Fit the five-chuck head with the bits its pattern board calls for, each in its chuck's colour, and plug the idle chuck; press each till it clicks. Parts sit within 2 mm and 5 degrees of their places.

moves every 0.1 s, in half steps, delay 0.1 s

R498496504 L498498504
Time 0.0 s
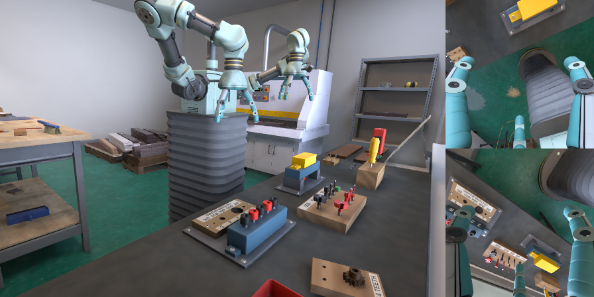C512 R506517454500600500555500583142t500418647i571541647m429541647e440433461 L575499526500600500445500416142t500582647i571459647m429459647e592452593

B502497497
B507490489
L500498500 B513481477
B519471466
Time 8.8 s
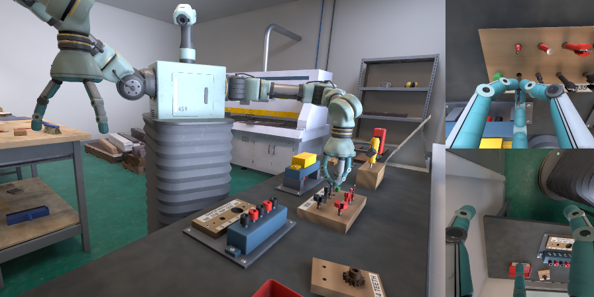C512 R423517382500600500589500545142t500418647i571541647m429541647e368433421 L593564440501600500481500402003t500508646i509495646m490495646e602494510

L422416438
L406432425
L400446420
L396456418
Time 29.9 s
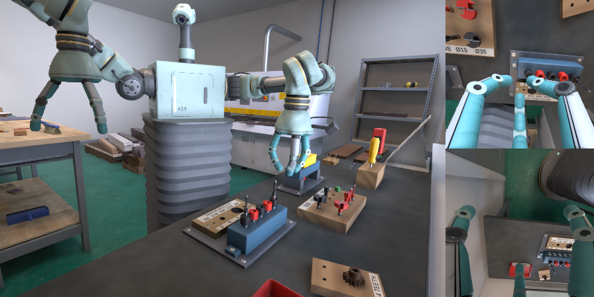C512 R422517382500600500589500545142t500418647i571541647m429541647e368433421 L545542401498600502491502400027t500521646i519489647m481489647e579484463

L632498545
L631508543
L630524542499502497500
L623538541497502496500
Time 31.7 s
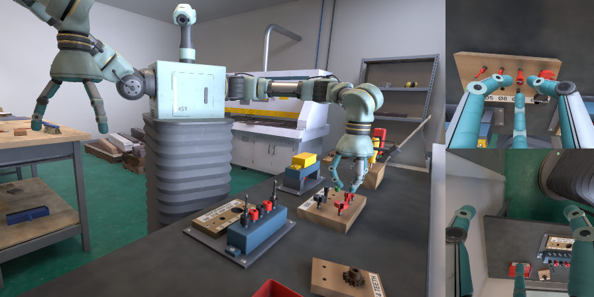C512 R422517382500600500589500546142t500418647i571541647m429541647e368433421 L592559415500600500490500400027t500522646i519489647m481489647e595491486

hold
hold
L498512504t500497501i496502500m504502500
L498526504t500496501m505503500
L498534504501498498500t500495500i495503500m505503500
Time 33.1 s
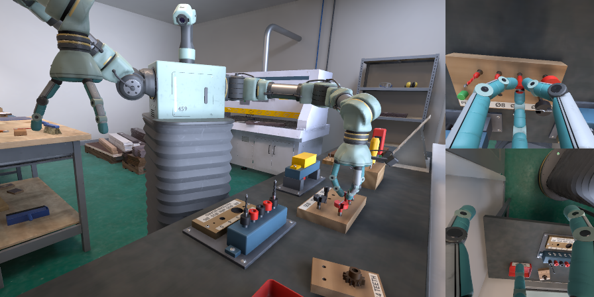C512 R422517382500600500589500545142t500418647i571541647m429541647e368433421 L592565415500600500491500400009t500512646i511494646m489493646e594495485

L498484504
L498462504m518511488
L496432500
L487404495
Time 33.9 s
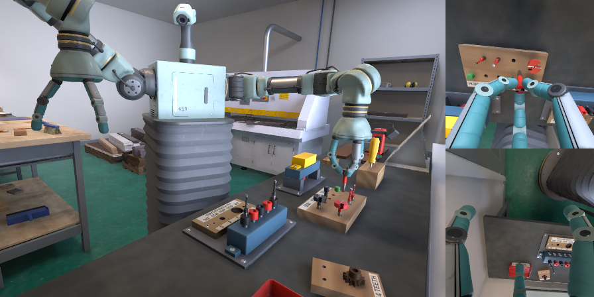C512 R422517382500600500589500545142t500418647i571541647m429541647e368433421 L583544411500600500494500400008t500512646i511494646m489493646e592483481

L384446445500478500500
L380460445500474500500
L376470443500472500500
L375476445499470502500
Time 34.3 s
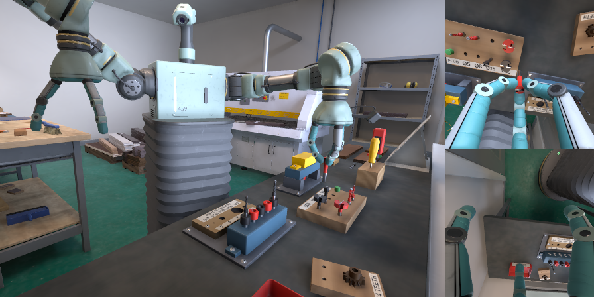C512 R422517382500600500589500545142t500418647i571541647m429541647e368433421 L566537403501600500506500400008t500512646i511494646m489494646e586481472

L374482442499470502500
L374490442499470502500
L374498442500474500500
L374504442500478500500
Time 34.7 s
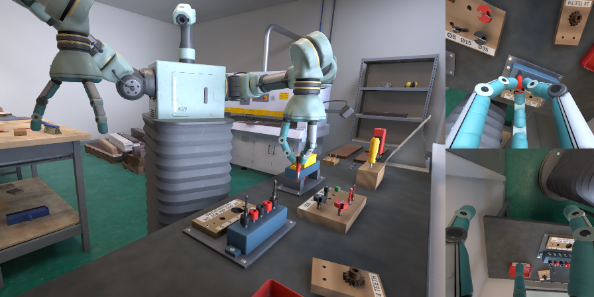C512 R422517382500600500589500546142t500418647i571541647m429541647e368433421 L545534392500600500523500403008t500512646i511494646m489494646e575479459

L380514445500484500500
L385526448
L410540461497494501500
L444550477497498501500
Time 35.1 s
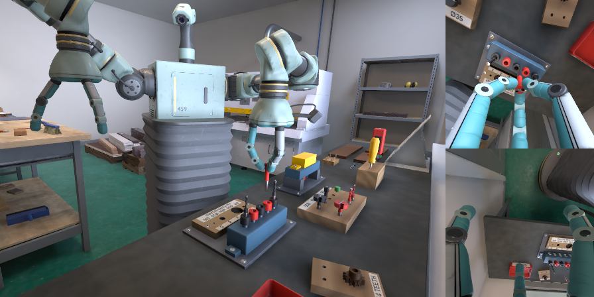C512 R422517382500600500589500545142t500418647i571541647m429541647e368433421 L524537382500600501532501405008t500512646i511494646m489494646e559481446

L479546493
Li482509489m518512488
L502510505
hold
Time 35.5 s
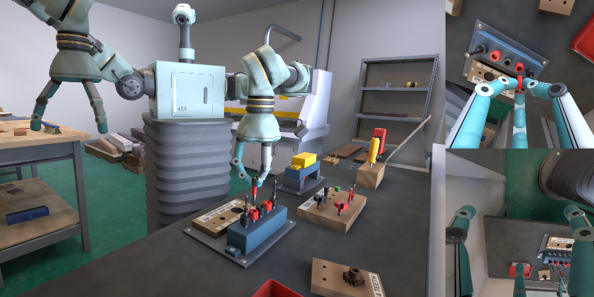C512 R422517382500600500589500546142t500418647i571541647m429541647e368432421 L520545380500600500532500405008t500512646i511494646m489494646e554487442

hold
hold
hold
hold
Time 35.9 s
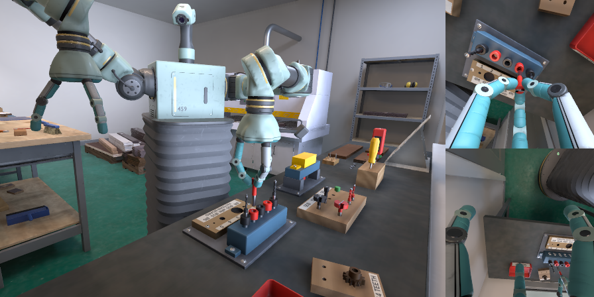C512 R422517382500600500589500545142t500418647i571541647m429541647e368433421 L519545380500600500532500405008t500512646i511494646m489494646e554487442

L503496504
L504496505
hold
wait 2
L500504504
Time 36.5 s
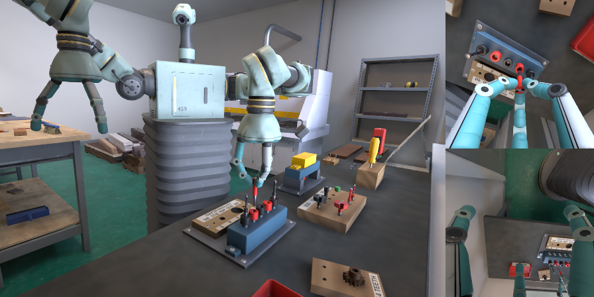C512 R422517382500600500589500546142t500418647i571541647m429541647e368433421 L520545380500600500532500405008t500512646i511494646m489494646e554487442

L500510504
L500514504
L500514504
L500518504
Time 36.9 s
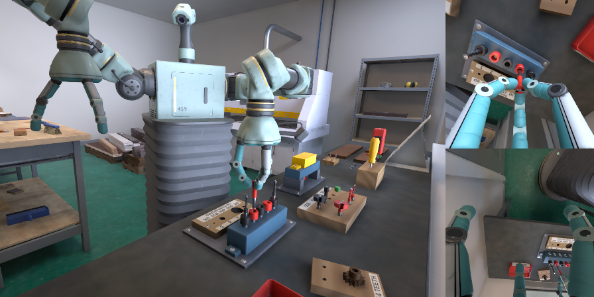C512 R422517382500600500589500545142t500418647i571541647m429541647e368433421 L520547380500600500532500405008t500512646i511494646m489494646e554488442

L500522504
L500518504
hold
hold
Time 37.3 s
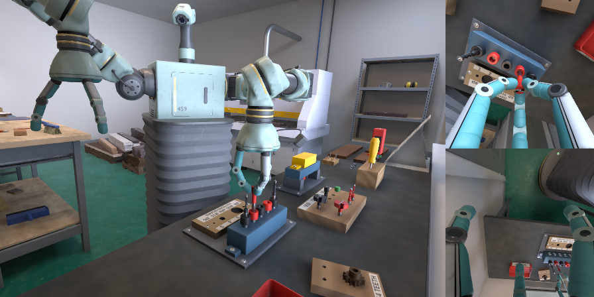C512 R422517382500600500589500546142t500418647i571541647m429541647e368433421 L519550380500600500532500405008t500512646i511494646m489494646e554490442

hold
L503510504t500480488i475513482m526515480
L501518503t500478486i473515479m528516477
L503524504t500478486m529517477
L501522503t500478486i472515479
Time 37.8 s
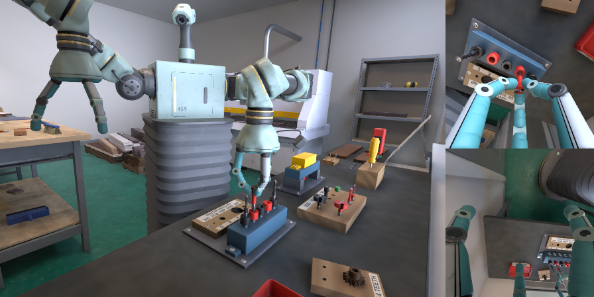C512 R422517382500600500589500545142t500418647i571541647m429541647e368433421 L519551380500600500532500405008t500512646i510494646m489494646e554491442

L502526505
L502530505m528517477
hold
L501522503i472516479
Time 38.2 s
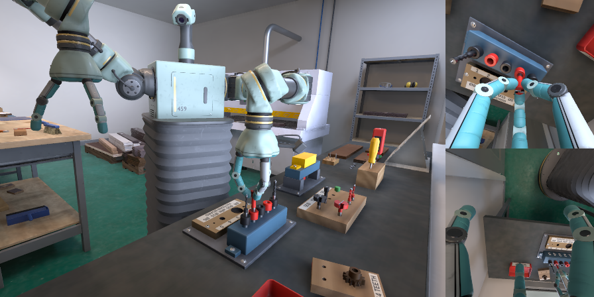C512 R422517382500600500589500545142t500418647i571541647m429541647e368433421 L519553380500600499532499405007t500511645i510494645m489493646e554492442

hold
hold
hold
L503514504t500489494i485509491m515509491e495520497
L503508504t500500501i499500500m501500500e496514498
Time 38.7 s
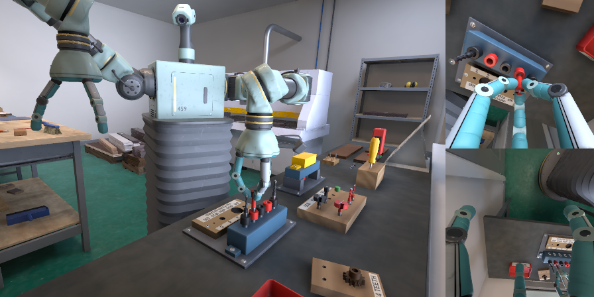C512 R422517382500600500589500546142t500418647i571541647m429541647e369433420 L519553380500600499532499405007t500511645i510494645m489493646e554492442

L502500505t500501500i501499500m499499500
L502492505t500502500i502499500m498499500
L508466506t500503499i503498500m498499500
L518446512t500508500i507496500m494497500
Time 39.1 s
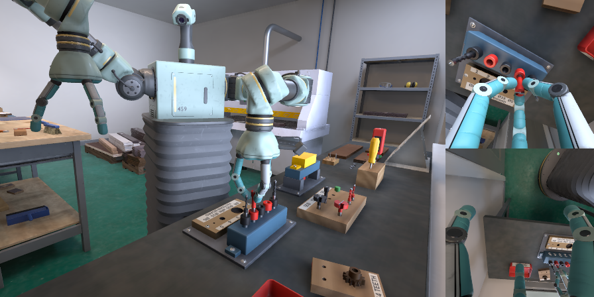C512 R422517382500600501589500545142t500418647i571541647m429541647e369433421 L520554380500600500532500405012t500514646i512493646m487492646e554493442

L550440524500498500500t500517500i514492500m485492499
L584450538500494500500t500517501i514492501m482490499
L612466546500488500500i511494501m489494500
L625478550500482500500
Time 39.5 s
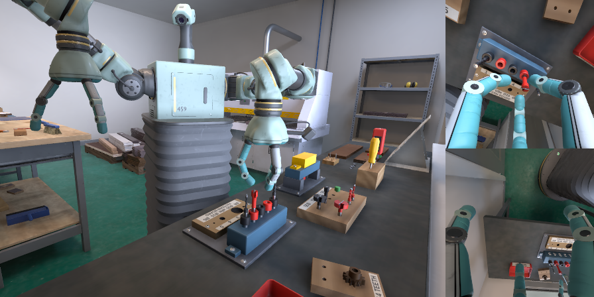C512 R422517382500600500589500545142t500418647i571541647m429541647e368433421 L526545383500600500533500406041t500529646i524486646m475485646e560487446

L628488552500478500500m500500501
L627494551500476500500i501499500
L627504551500474500500
L625510550500474500500
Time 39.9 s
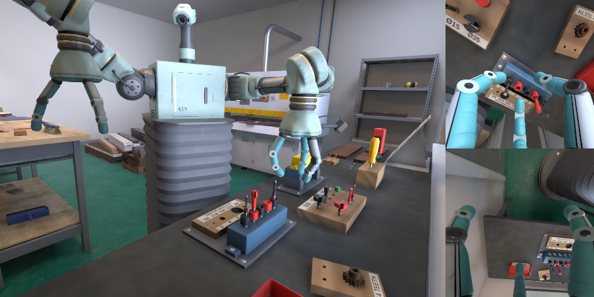C512 R422517382500600500589500546142t500418647i571541647m429541647e368433421 L548543391500600499544499410051t500534647i529484647m470482647e574486457

L624520552503476499500
L622530551503480499500
L615544547500486500500e541534551
L601558540500490500500
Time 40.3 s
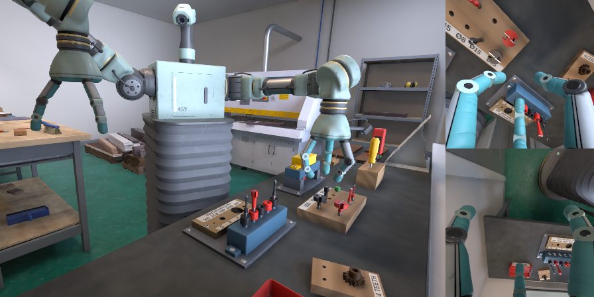C512 R422517382500600500589500545142t500418647i571541647m429541647e368433421 L569546399500600500556500417051t500534647i529483647m470483647e584487468

L570564530
L540560519
L516540508
L503520504
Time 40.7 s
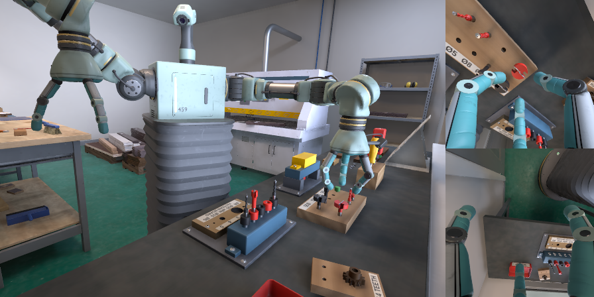C512 R422517382500600500589500545142t500418647i571541647m429541647e368433421 L582556405500600501560501420051t500534647i529483647m470483647e589494475

L499504502
hold
hold
hold
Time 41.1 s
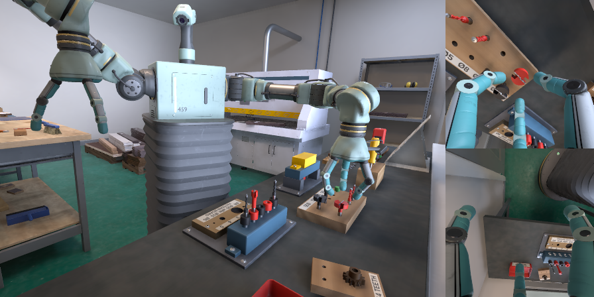C512 R422517382500600500589500546142t500418647i571541647m429541647e368433421 L583559405500600501560500420051t500534647i529483647m470483647e589496475

hold
hold
L497498501
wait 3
L499512502498500499500t500496500i496502500m504503500
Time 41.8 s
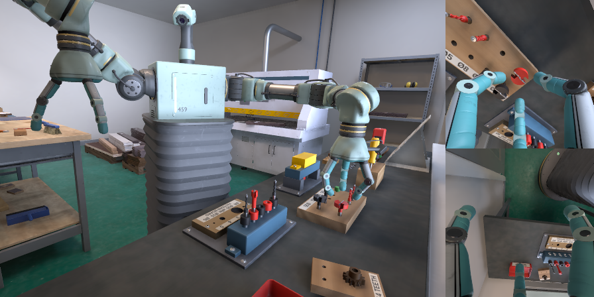C512 R422517382500600500589500546142t500418647i571541647m429541647e368433421 L583559405500600501560500420051t500534647i529483647m470483647e589496475

L498526504t500495500i495503500m505503500
L500538504t500495500m505503500
L500540504t500495500i495503500m505503500
L501534503t500495500i495503500m505503500
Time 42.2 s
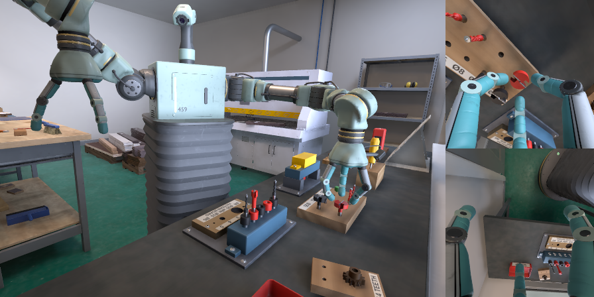C512 R422517382500600500589500545142t500418647i571541647m429541647e368433421 L583564405501600500560500420041t500528647i525486647m475486647e589498475

L499528502t500495500i495503500m505503500
L499516502t500495500i495503500m505503500
Lt500498500i499500500m503501500
Lt500495498i492504497m508504497
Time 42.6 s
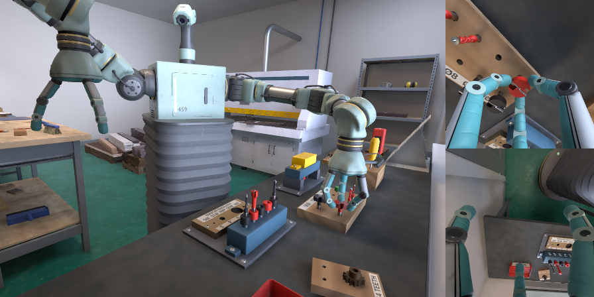C512 R422517382500600500589500545142t500418647i571541647m429541647e368433421 L583568405501600500560500420031t500523647i521488647m479488647e588501475

Lt500489495i485509492m515508492
Lt500485493i480512489m520512489
hold
Lm518511490
hold
L501486503
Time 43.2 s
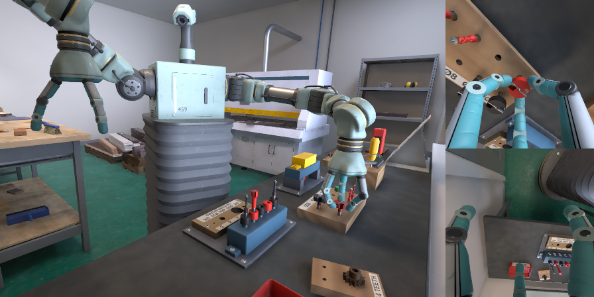C512 R422517382500600500589500545142t500418647i571541647m429541647e368433421 L583569405501600500560500420028t500522646i520489646m481489646e588501475

L501466503
L499436502
L495408502
L482390500499498502500
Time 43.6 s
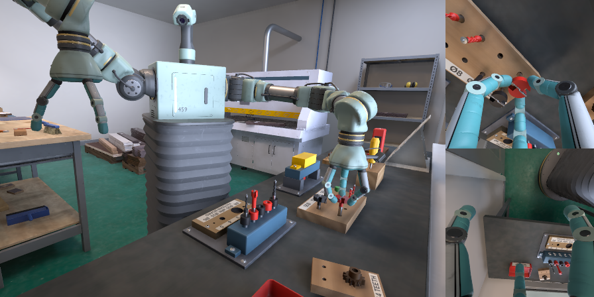C512 R422517382500600500589500546142t500418647i571541647m429541647e368433421 L583563405501600500560500420028t500522646i520489646m481489646e589499475

L464382495499492502500
L440388489500486500500
L418400484500478500500
L400418479500472500500
